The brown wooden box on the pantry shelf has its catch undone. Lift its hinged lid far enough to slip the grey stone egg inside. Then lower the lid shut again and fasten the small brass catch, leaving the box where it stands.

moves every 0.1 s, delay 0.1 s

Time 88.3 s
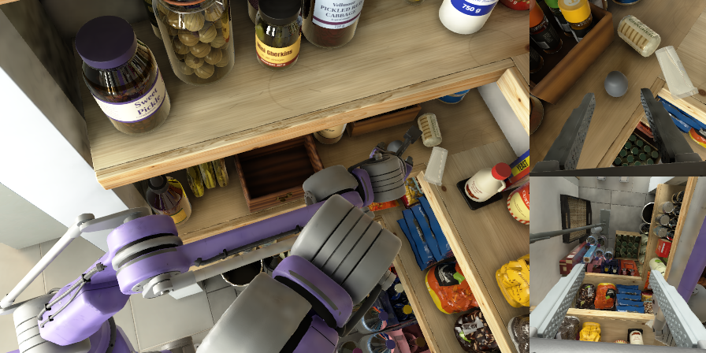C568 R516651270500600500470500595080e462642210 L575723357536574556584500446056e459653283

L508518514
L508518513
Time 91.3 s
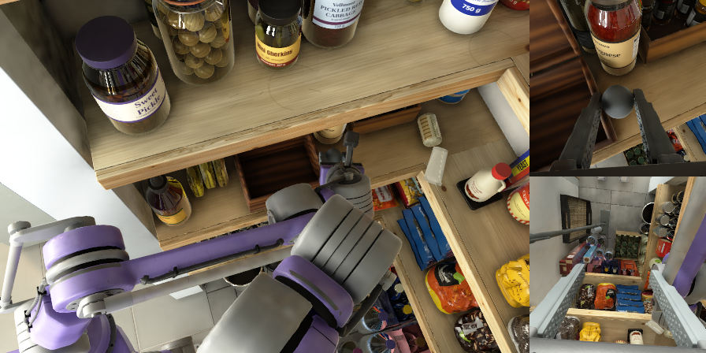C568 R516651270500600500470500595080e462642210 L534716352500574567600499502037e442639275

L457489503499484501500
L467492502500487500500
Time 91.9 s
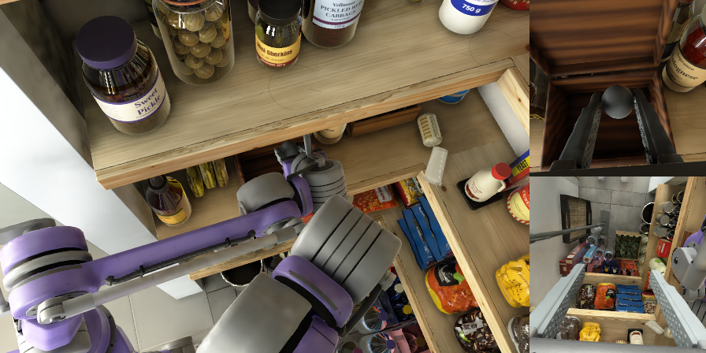C568 R516651270500600500470500595080e462642210 L512711354480574564596500530037e434635273

hold
L500500500
L500505500
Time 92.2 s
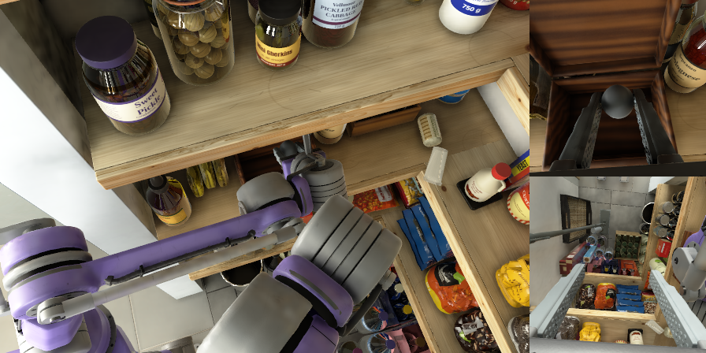C568 R516651270500600500470500595080e462642210 L512711354480574564595500530037e433634273

L500514500
L501524500
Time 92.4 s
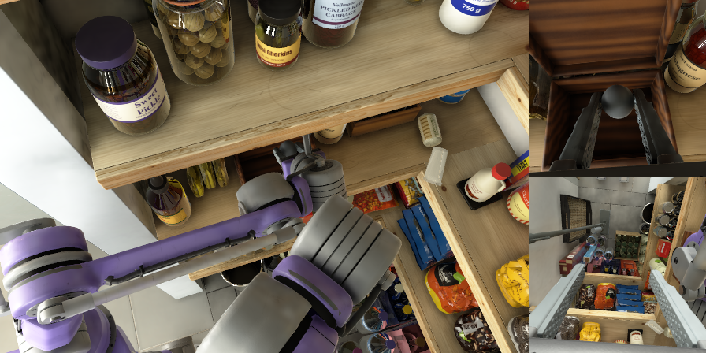C568 R516651270500600500470500595080e462642210 L512712354480574564595500530037e434635273

L501532500
L501533500
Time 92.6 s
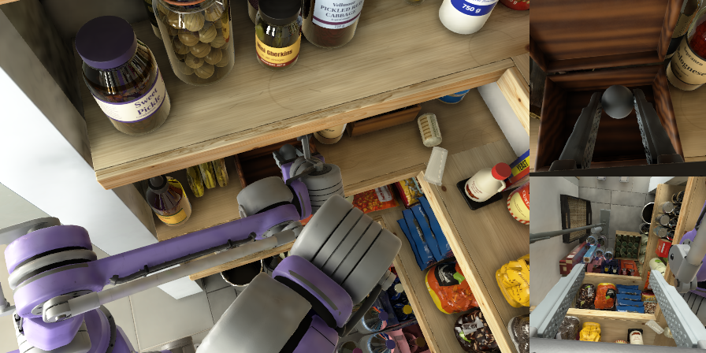C568 R516651270500600500470500595080e462642210 L512715354480574564595500530037e435635274

L501529500
L500521499
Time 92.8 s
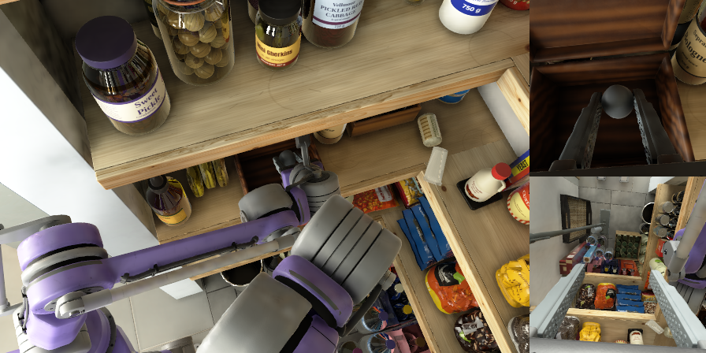C568 R516651270500600500470500595080e462642210 L512724354480574564595500530037e438637275

L500514499
L500510500
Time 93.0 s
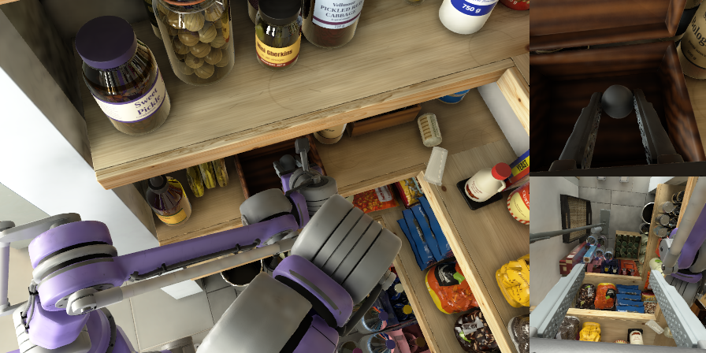C568 R516651270500600500470500595080e462642210 L512729354480574564595500530037e440638276

L500507500
L500505500
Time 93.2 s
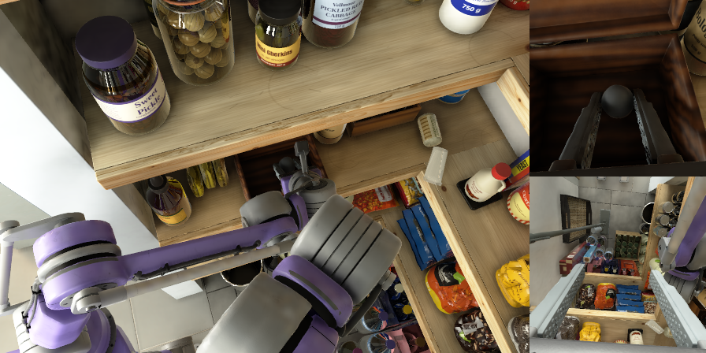C568 R516651270500600500470500595080e462642210 L512732354480574564595500530037e441639277

hold
hold
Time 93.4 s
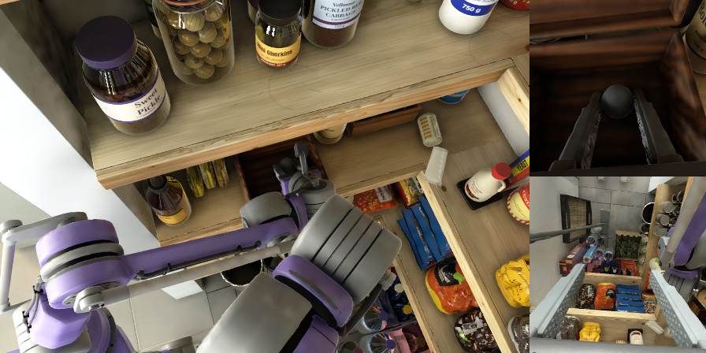C568 R516651270500600500470500595080e462642210 L512733354480574564595500530037e442639277

L500501500500500500513
hold
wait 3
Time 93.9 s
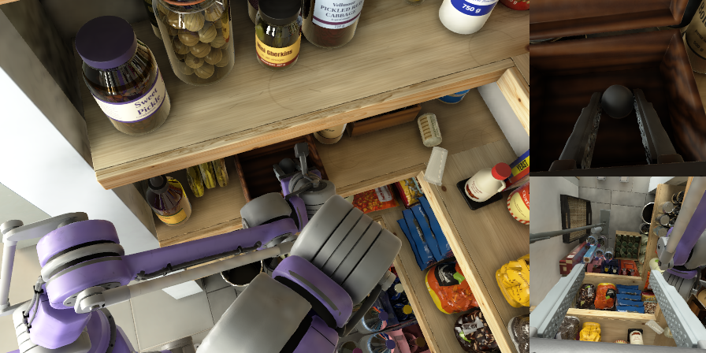C568 R516651270500600500470500595080e462642210 L512733354480574564595500530037e442639277

hold
hold
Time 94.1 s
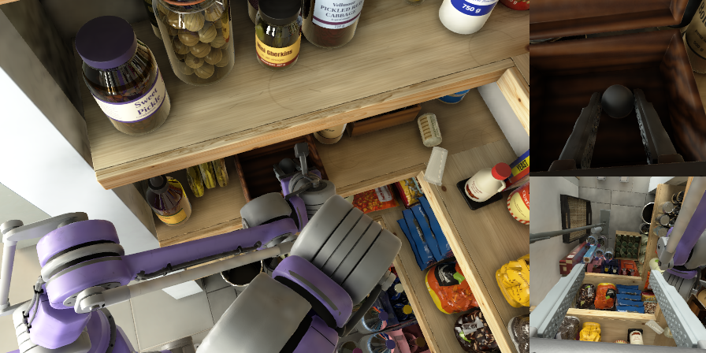C568 R516651270500600500470500595080e462642210 L512733354480574564595500530044e442639277

hold
L500498500
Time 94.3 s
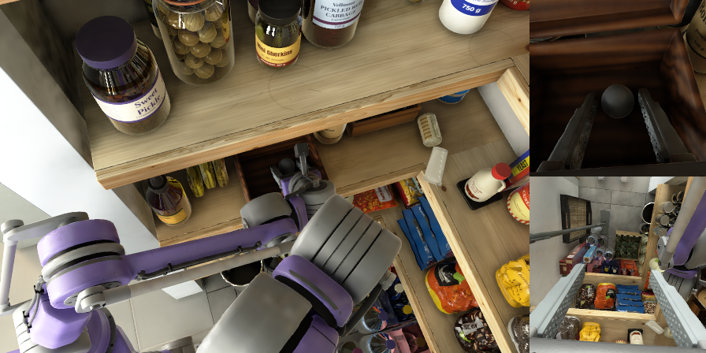C568 R516651270500600500470500595080e462642210 L512733354480574564595500530050e442639277

L501490497
L502480494
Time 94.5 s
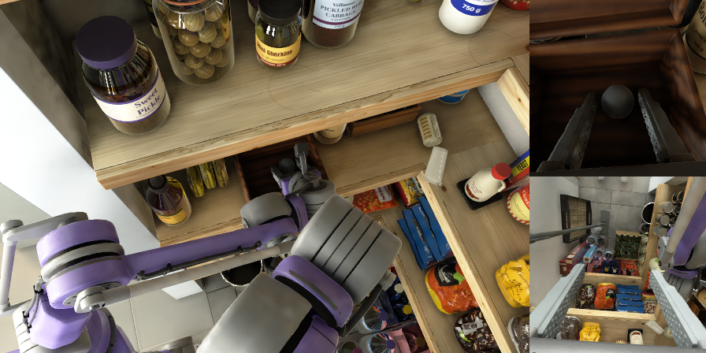C568 R516651270500600500470500595080e462642210 L512732354480574564595500530050e442639277

L502470492
L501464493502500500500
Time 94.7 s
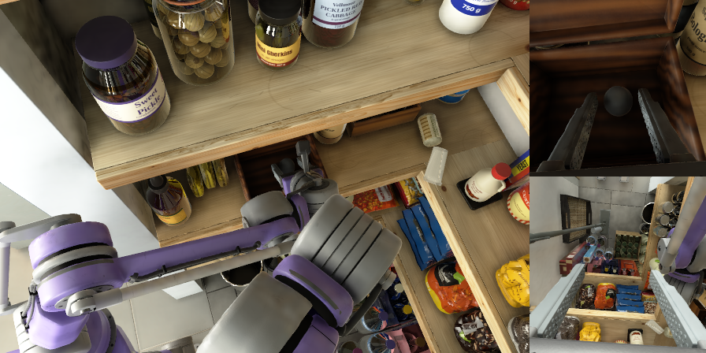C568 R516651270500600500470500595080e462642210 L513727352480574564595500530050e440638276

L498462499509500502500
L494462507515500505500
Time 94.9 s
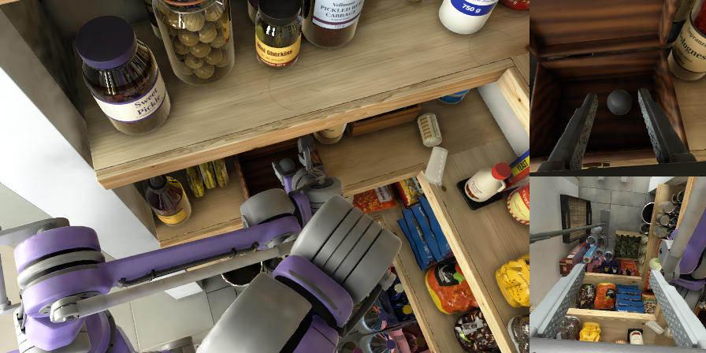C568 R516651270500600500470500595080e462642210 L513718351480572566595500530050e437636274

L491461512520500507500
L490460514523500508500
